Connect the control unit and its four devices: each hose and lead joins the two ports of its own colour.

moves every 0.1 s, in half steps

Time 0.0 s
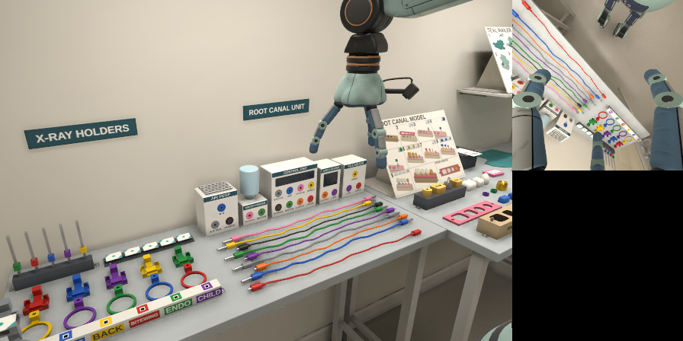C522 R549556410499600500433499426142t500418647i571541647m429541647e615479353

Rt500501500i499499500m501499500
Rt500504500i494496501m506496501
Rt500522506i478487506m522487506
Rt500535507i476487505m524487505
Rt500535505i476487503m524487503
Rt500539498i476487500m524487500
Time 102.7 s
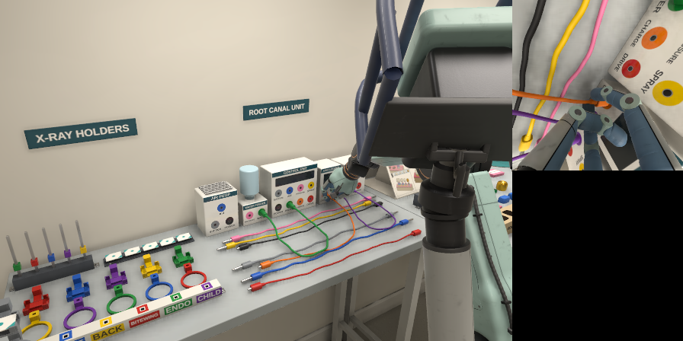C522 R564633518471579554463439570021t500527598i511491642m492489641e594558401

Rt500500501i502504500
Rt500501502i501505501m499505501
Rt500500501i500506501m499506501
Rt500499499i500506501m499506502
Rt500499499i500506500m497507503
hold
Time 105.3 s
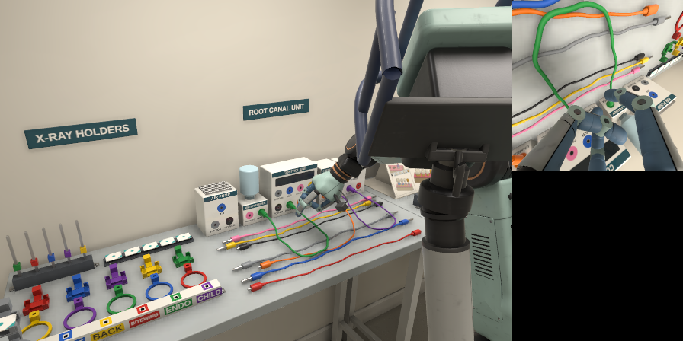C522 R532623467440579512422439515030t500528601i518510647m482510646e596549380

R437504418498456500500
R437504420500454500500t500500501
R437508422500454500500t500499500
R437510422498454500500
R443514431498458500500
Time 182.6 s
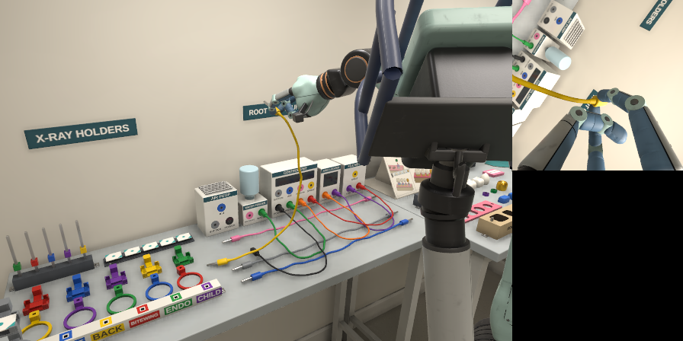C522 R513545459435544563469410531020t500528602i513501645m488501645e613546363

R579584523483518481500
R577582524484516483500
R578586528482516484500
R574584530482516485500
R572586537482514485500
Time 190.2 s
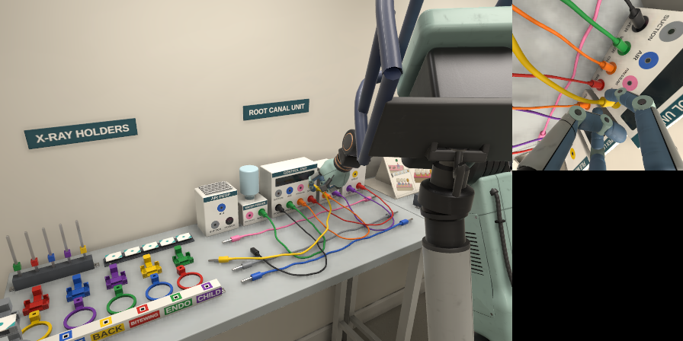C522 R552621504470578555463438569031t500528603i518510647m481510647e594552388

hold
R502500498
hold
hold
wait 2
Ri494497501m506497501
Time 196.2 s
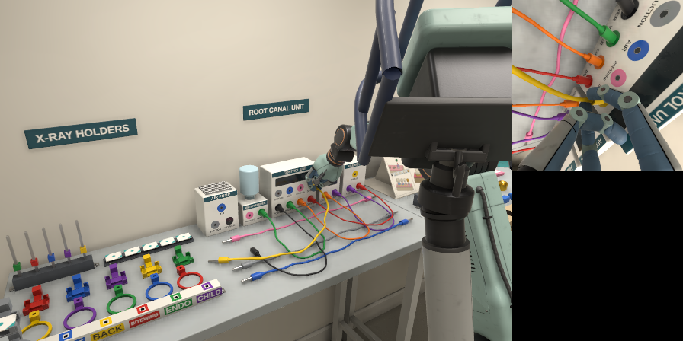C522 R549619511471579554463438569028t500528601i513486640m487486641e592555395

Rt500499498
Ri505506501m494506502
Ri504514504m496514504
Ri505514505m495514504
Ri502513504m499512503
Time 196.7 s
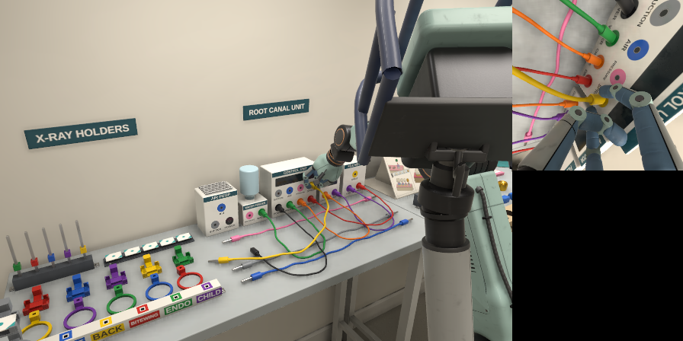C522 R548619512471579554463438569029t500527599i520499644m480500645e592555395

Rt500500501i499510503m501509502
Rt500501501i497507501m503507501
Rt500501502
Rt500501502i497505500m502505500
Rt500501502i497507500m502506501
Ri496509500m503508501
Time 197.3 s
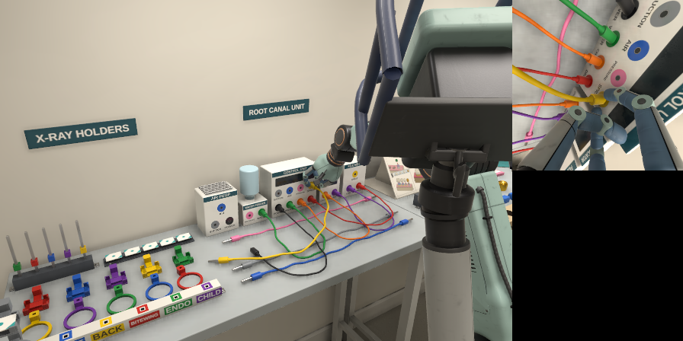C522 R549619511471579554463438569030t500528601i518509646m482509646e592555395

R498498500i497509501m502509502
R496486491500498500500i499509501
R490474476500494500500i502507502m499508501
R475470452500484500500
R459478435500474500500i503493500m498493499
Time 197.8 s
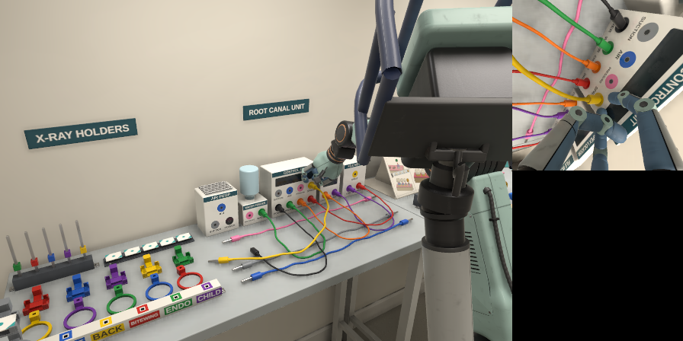C522 R547616507469579553461438568035t500529602i516518647m483517648e593553390

R444486424500468500500m499492499
R430494417500464500500
R423502415498464500500
R422506417498464500500
R420508417498464500500
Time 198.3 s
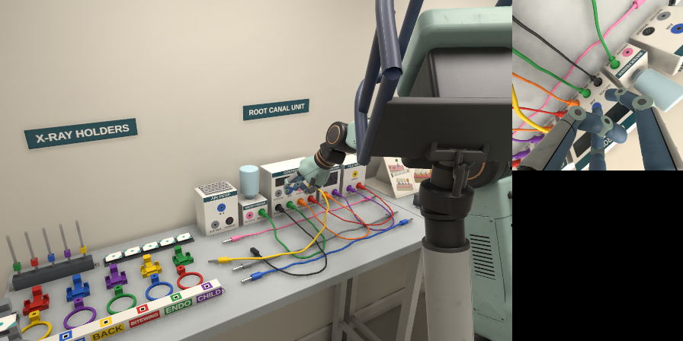C522 R529614486455579542442438553032t500529602i519510647m482510647e595550381

R418512418498462498500
R419514422498464500500
R417518420498464500500
R417520420500464500500
R417522422500464500500
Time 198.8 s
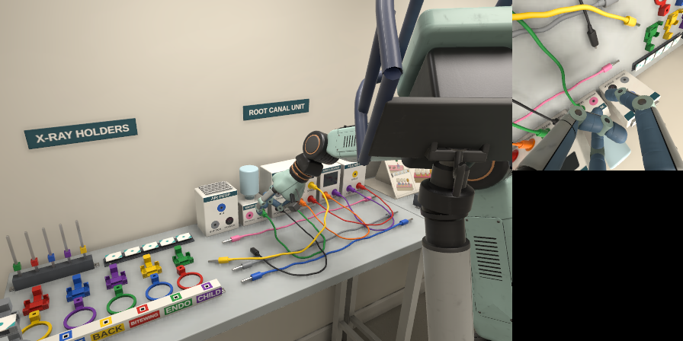C522 R504618461444579523426439528032t500529602i519510647m482510647e594550381

R417524424498464500500
R418526426498466500500
R426528435498468500500
R436528443498472500500
R451528456500478500500
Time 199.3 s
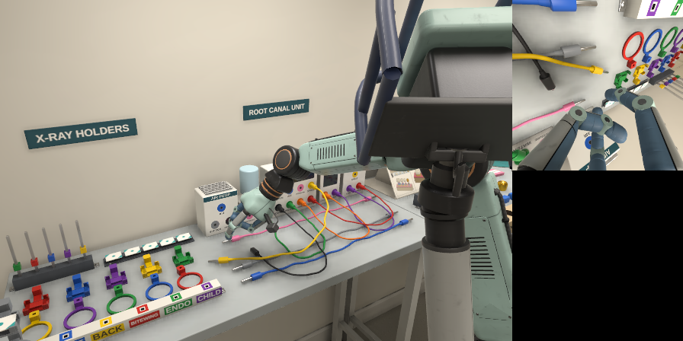C522 R483625442440580504420440505032t500529602i519510647m482510647e586553386

R467526471500486502500
R482520484498492502500
R492516492
R497510497500500500500
hold
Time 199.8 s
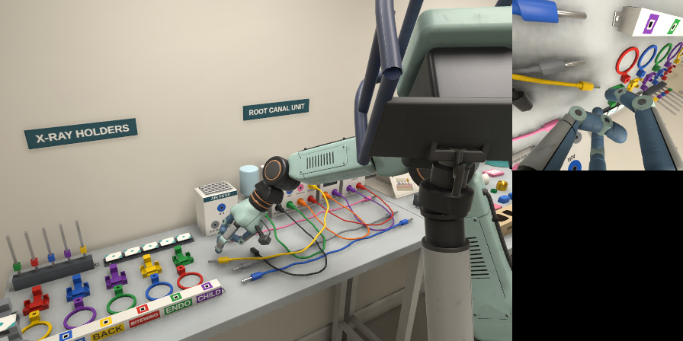C522 R477630437440580500420440500031t500529602i519510647m482510647e583554387

hold
hold
R506506501499502494500
R515512501499504488500
R515522501501504485500
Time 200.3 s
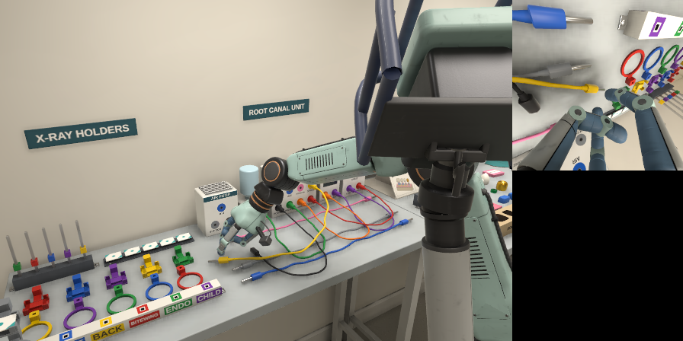C522 R480632437444583501417444502032t500529602i519510647m482510647e582555387

R510530500501504485500
R506534499
R502530500
R500520502
R500512500
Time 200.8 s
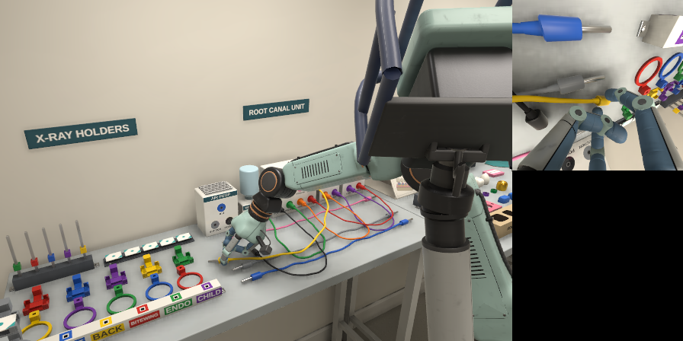C522 R481639437448586501414448503032t500529602i519510647m482510647e580556389

R500508500
hold
R500502500
hold
hold
Ri491495500m508496500
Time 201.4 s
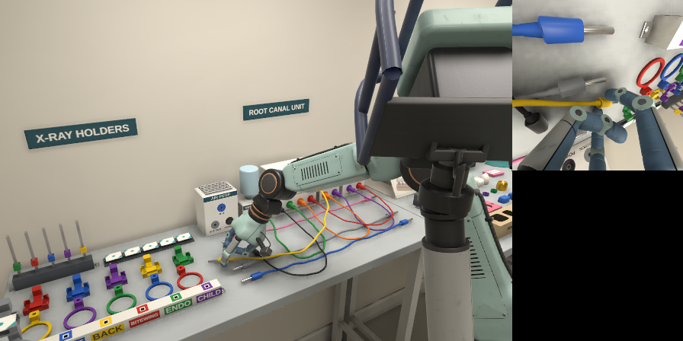C522 R481640437448586501414448503031t500529602i518510647m482510647e580556389

Ri483491493m517491493
Ri483490492m517490492
Ri480490488m519490488
Ri478493487m521493487
Ri478496488m521495488
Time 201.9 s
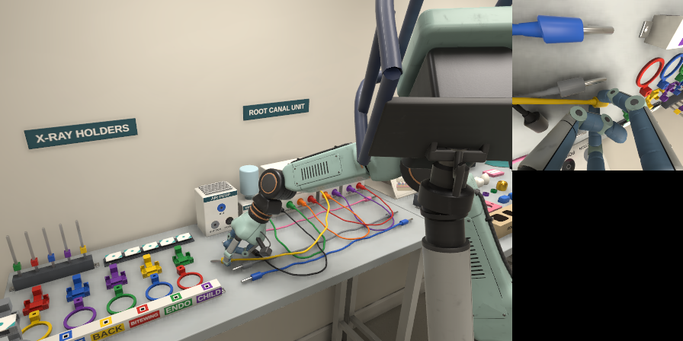C522 R481640437448586502414448503020t500529602i512501645m487501645e580556389

Ri479498488
hold
hold
R502490502
R507476505
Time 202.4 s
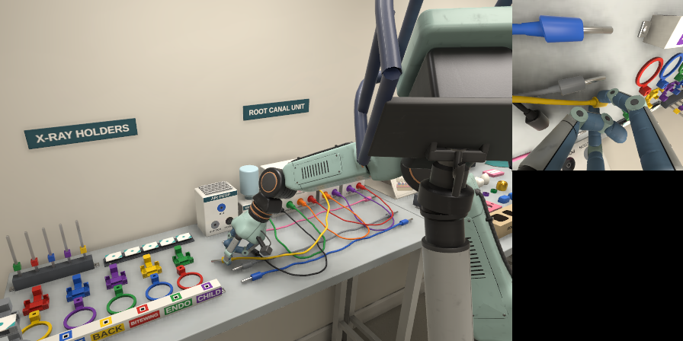C522 R481639437448586501414448503020t500529602i512501644m487501645e580556389

R519460512500502500500
R533452521500504500500
R553452533500510500500
R571452543500516500500
R586458553500522502500
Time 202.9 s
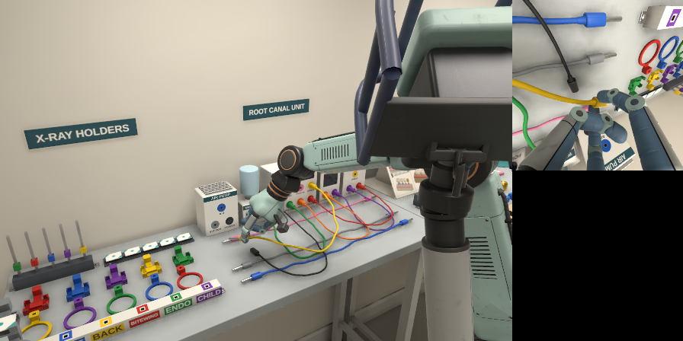C522 R492627444448585505415448509020t500529602i512501644m487501645e588552385

R593462559500524502500
R598470560500524500500
R600474562500526500500
R598478560500524500500
R598478564502524502500
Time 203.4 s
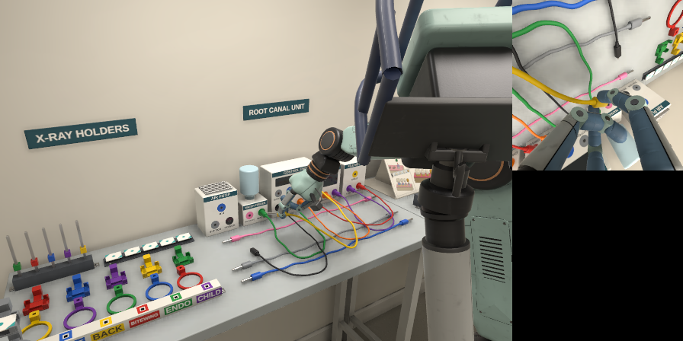C522 R522618462449584518421446529020t500529602i512501644m487501645e597549377

R596482564502526502500
R598484564500526500500
R598486564500526500500
R597488566502526500500
R597488566502526500500
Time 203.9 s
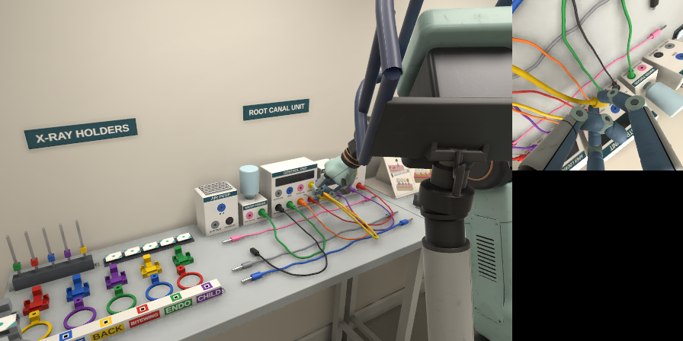C522 R549614480454583531431444547020t500529602i512501644m487500645e597548376

R597490566502526500500
R595490567502524500500
R595492569502524502500
R595494569502526502500
R595494569502528500500
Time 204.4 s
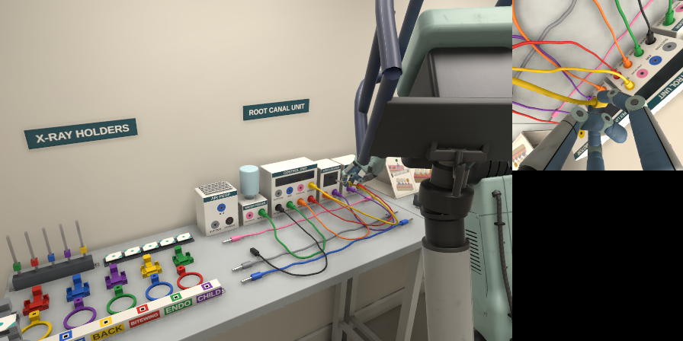C522 R574612497460582541444443560020t500529602i512501644m487500645e597550385

R591494570502526500500
R590496572502526500500
R581500570504526499500
R568502565504524501500
R547504553502516502500
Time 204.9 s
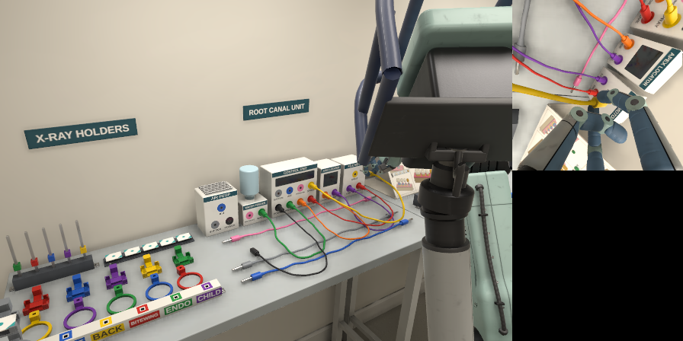C522 R597611515470581550459442570020t500529602i511501644m486500645e602555398

R532508542502510500500
R517508529
R504506518
R500504510
hold
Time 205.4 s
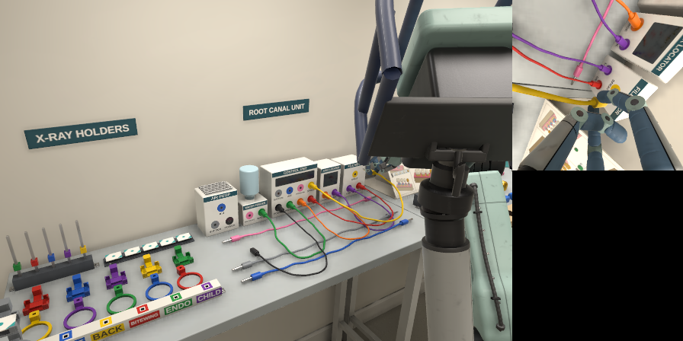C522 R602613523472581552462441571020t500529602i511501644m486500645e604559404

hold
hold
R491516504502498502500
R484530510505496503500
R483532514507496503500
R485528514507496505500
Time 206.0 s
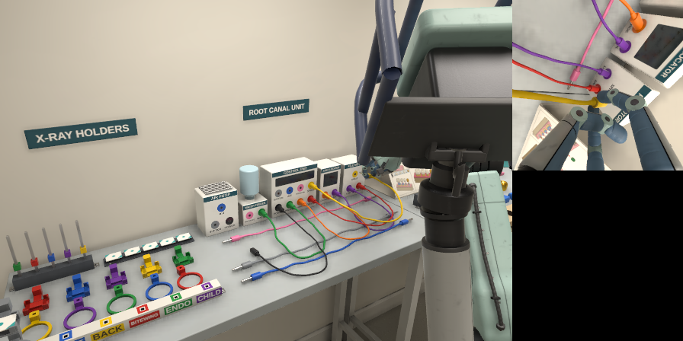C522 R599617525470579554462439569020t500529602i511501644m486500645e603559405

R489520513505496503500
R494510510
R497504505
hold
R500500500
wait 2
R498500502
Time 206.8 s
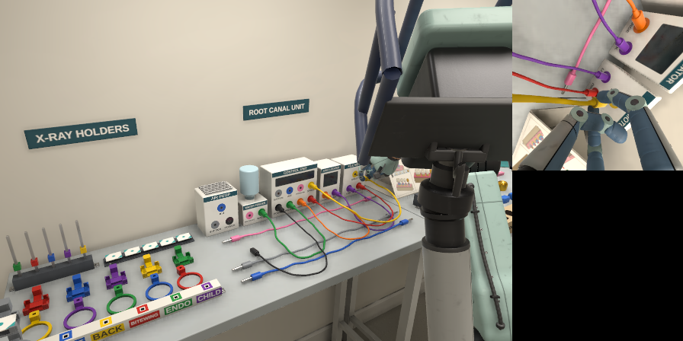C522 R598620527468577555461437567020t500529602i511501644m486500645e603560407

R497500505
R497500505
R497500507
R496500509
R494502510
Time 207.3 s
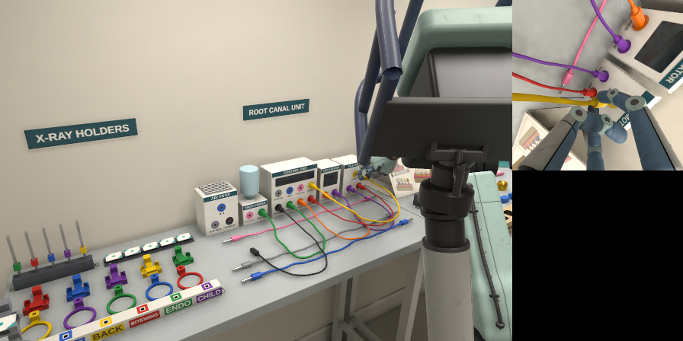C522 R597620529468577555461437567020t500529602i511501644m486500645e603561408

R492502512
R492500512
R494500510
hold
hold
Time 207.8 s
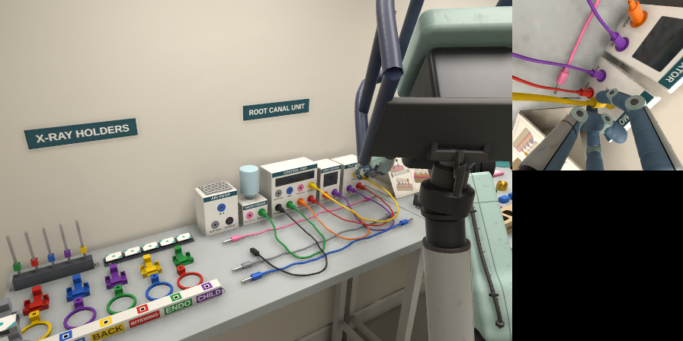C522 R596620531468577555461437567020t500529602i511500643m486498644e603563410

hold
R496500509
R491500516
R490502521
R490504521
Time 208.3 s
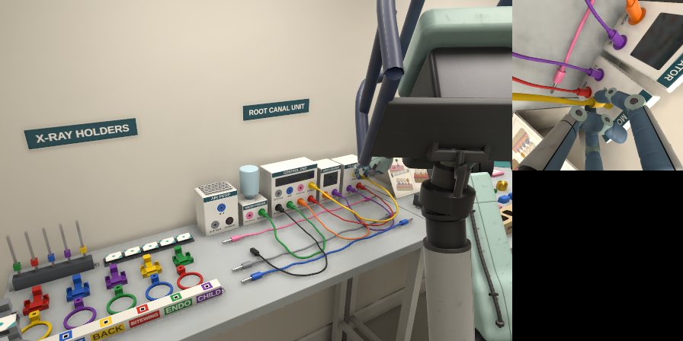C522 R595620533468577555461437567021t500529602i511498642m486495643e603564412

R493502514
hold
R497504505
R500504500
hold
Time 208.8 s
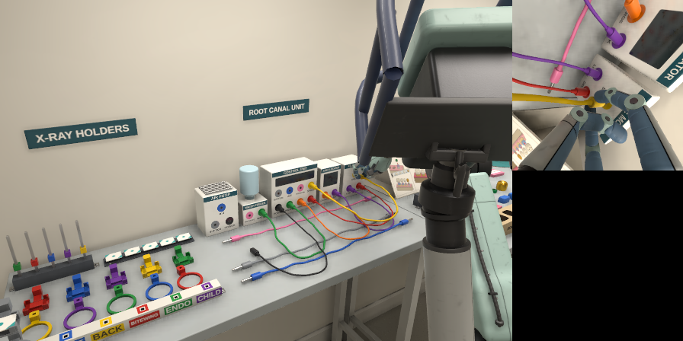C522 R594620533468577555461437567021t500529602i511497641m486494643e603564412

hold
hold
Ri509505499m491506499
hold
Ri509506498m491506498
Ri512508501m490508500
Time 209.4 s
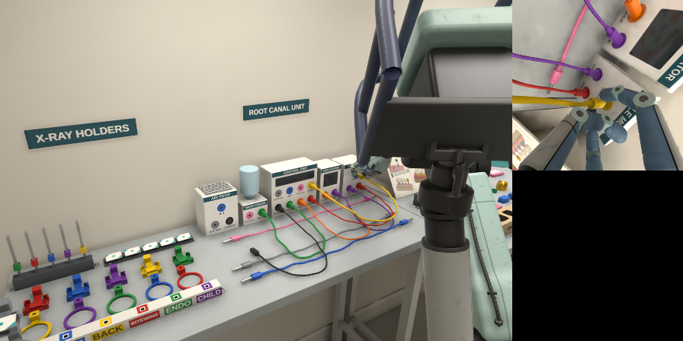C522 R594620533468577555461437567031t500529602i519503640m478501641e603564413

Rt500499499i504507504m498508503
Ri498505505m503507505
Ri494503504m506504504
Ri496501503m505502502
Ri498501502
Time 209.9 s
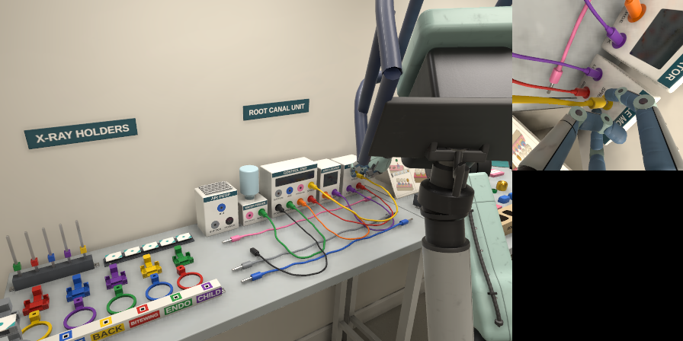C522 R594620533468577555461437567031t500528601i519510646m481510646e603564413

Rt500500501m502501500
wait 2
R505500493
R509500486498502500500
R514500478498504498500
R515502474498506498500
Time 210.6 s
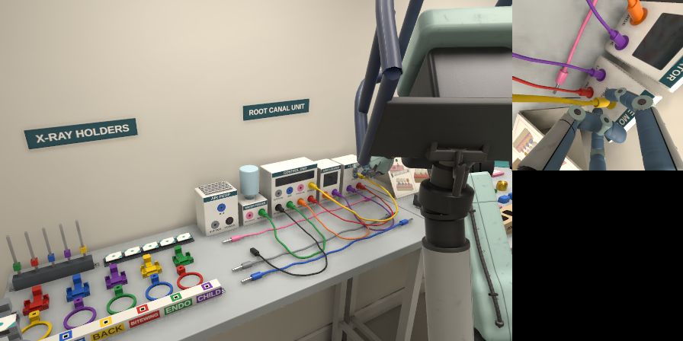C522 R596621531469578555462437568031t500528602i519510647m482510646e603562410

R512502481498504498500
R506500490
R501502496
hold
R500500500
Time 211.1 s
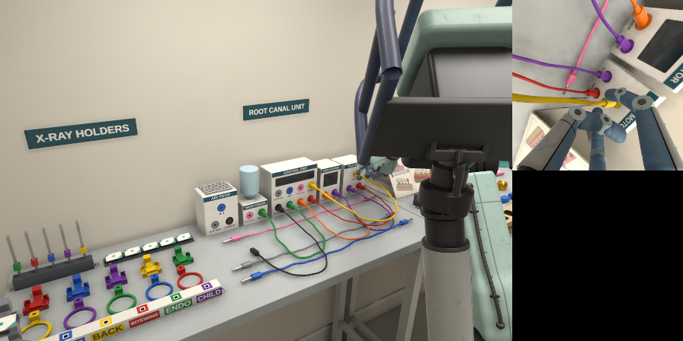C522 R598621528471579554463438569031t500528602i519510647m482510646e603561408

hold
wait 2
Ri494497500m506497500
Ri492496499m507496500
Ri492496498m507496499
Ri491495497m508495498
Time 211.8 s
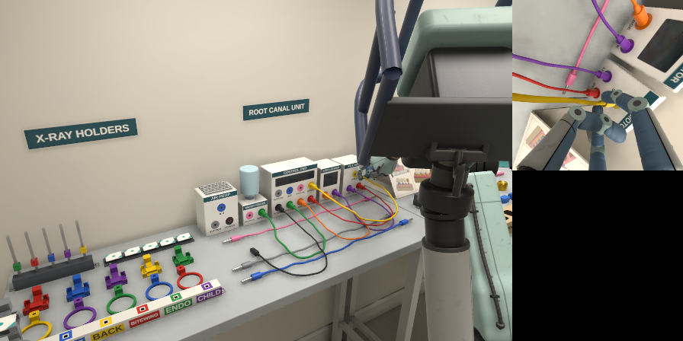C522 R598621528471579554463438569022t500528602i512507646m488507646e603561408

Ri491495497m509495497
Ri492495497m509495497
Ri490495496m510495496
Rt500500498i490496496m510496496
Ri490497496m509497496
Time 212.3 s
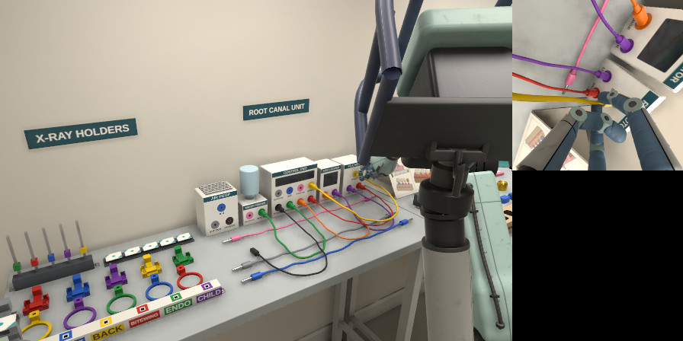C522 R598621528471579554463438569016t500528602i509503646m490504647e603561408

Rt500500498
hold
hold
R500498500
R498496502
R495496507
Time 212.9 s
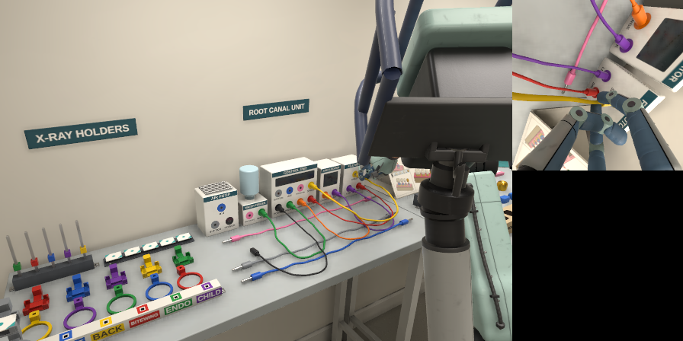C522 R597620528471579554463438569016t500528600i509502646m490502647e603561408

R492496512500502500500
R491498516
R490498519502500498500t500499499i491502497m509502497
R488498521507500486500i492505498m508505498
R484498522514500478500i492508500m507508500
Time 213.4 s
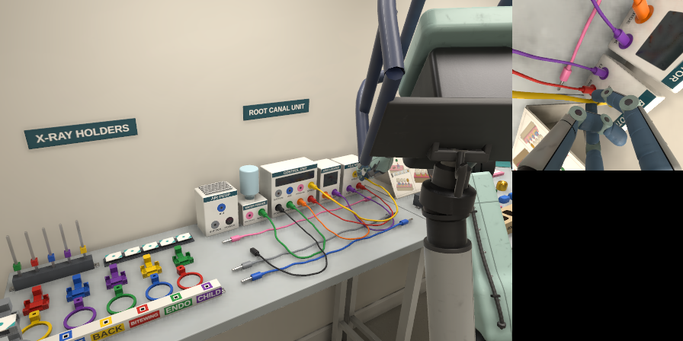C522 R596620531477579556459440568018t500527599i509493643m490493643e602562410

R485498526505500497500t500500501i493511501m505511502
R486496530492500520500t500501501i493507500m509509499
R487498534486500530500t500501502m508509500
R485500534489500525500
R483502533499500506500
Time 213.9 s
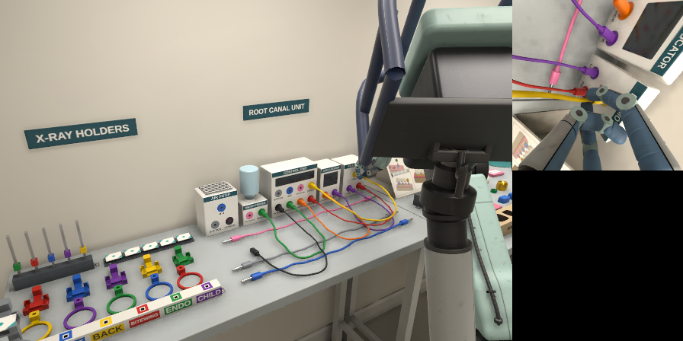C522 R594619535465579550468440573025t500528601i509485640m490488641e605567417

R482504529510500490500
R484502522511500487500
R486502522
hold
hold
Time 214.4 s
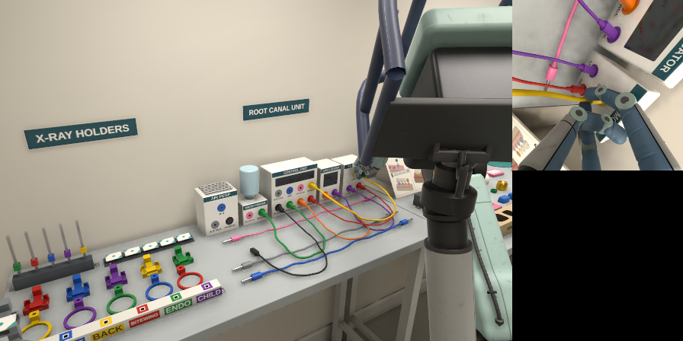C522 R593619536471580553463440571028t500528601i509482639m490484640e603567416

R497504505
R505504493
R503502493
hold
Rm509508499
Rt500499498i492507500m509507499
Ri507504502m494503500
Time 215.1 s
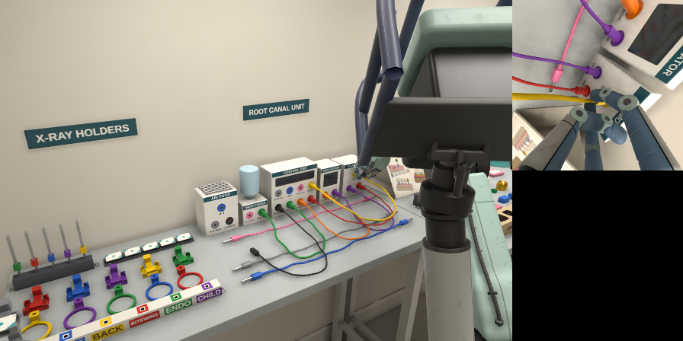C522 R594619534471579554463439570020t500528601i509491643m490492644e603565413

Ri506503500
hold
Ri505504500m495505500
Ri505505500m496506500
Rt500501501i507507502m494507501
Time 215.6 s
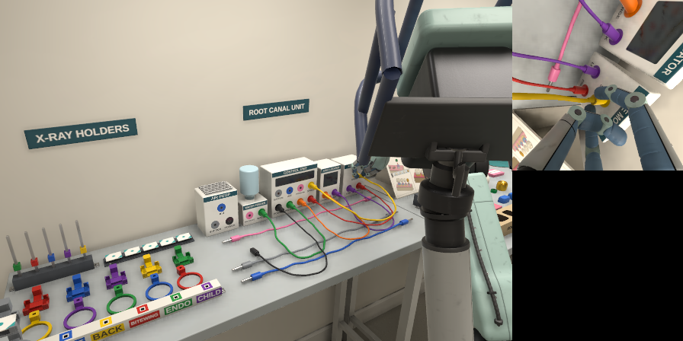C522 R594619534471579554463439570025t500527599i516495643m483497643e603565414

Ri505510503m496509503
Rt500501502i501510503m499509503
Rt500500501i499509502m502507502
Rt500499498m502505501
Ri499503501
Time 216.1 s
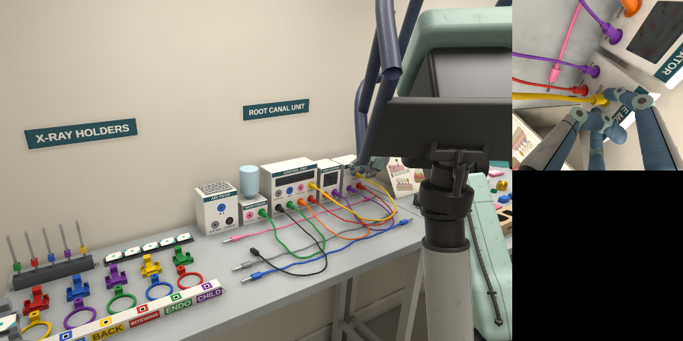C522 R594619534471579554463438570030t500528600i519508646m481509646e603565414

hold
hold
R499488486500498500500i500501500
R495476470500494500500t500500501
R481472451500484500500
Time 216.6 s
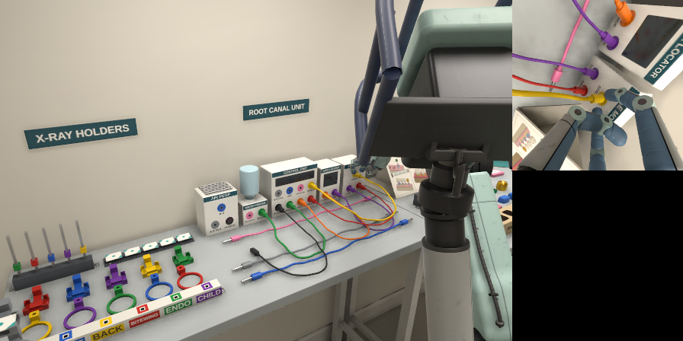C522 R593616530469579553461438568030t500527599i518510647m482510646e603563411

R464480440500474500500t500501502
R445486430500468500500t500501502m500501500
R432490427498464500500t500501502
R427496428498462498500t500501502
R423500431498462498500t500500501
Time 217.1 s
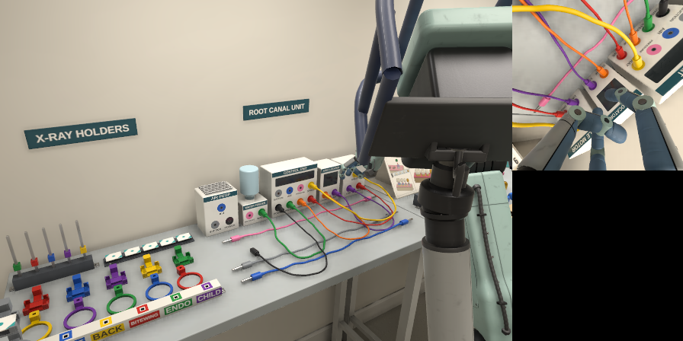C522 R575613511455579541441439553031t500529602i519510647m482511646e599556399

R417502432498462500500
R418504436498464500500
R415506439500462500500
R413508440500462500500
R411510442498464500500
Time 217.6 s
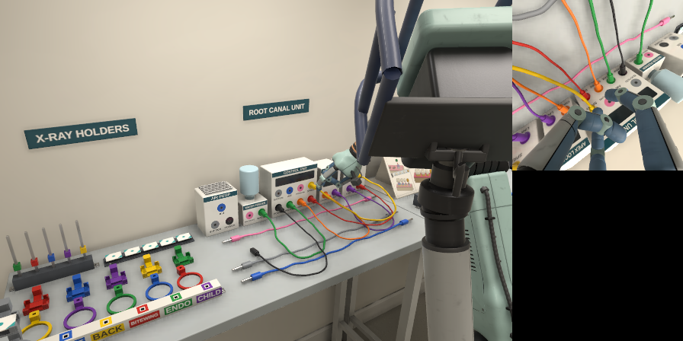C522 R554614495445579525427439532031t500528602i519510647m482511646e596554393

R412512446498464500500
R408512447498464500500
R409512451498464500500
R407514451500464500500
R408514455500464502500
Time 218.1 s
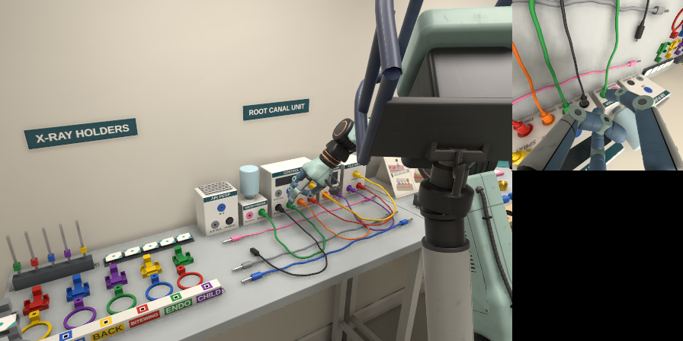C522 R526618479440580503420440503031t500528602i519510647m482511646e592555395

R402516454498464502500
R403518460498464500500
R401520463500464500500
R402522465500464500500
R409524469500466500500
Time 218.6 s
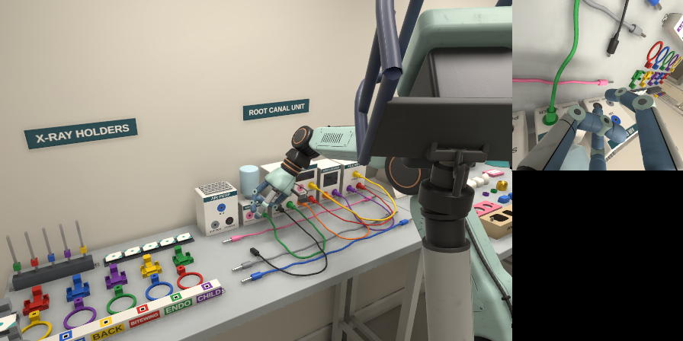C522 R499624468443580482423440477031t500528602i519510647m482511646e581563404

R423524478500472502500
R439524485498480502500
R455522492498488502500
R475516497500494500500
R488512501
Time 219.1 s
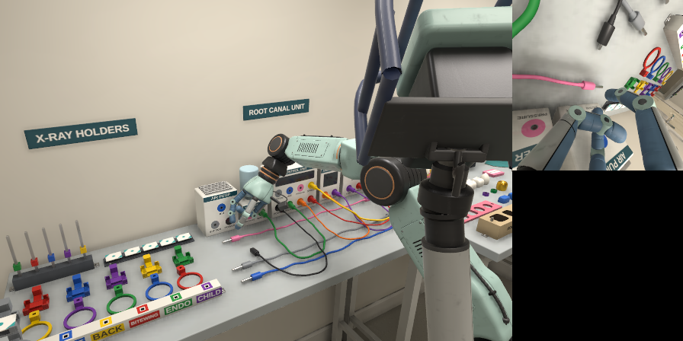C522 R486629465446580474427440466031t500528602i519510647m482511646e571572411

R495508503
R498504502
hold
hold
hold
R505518503500494502500
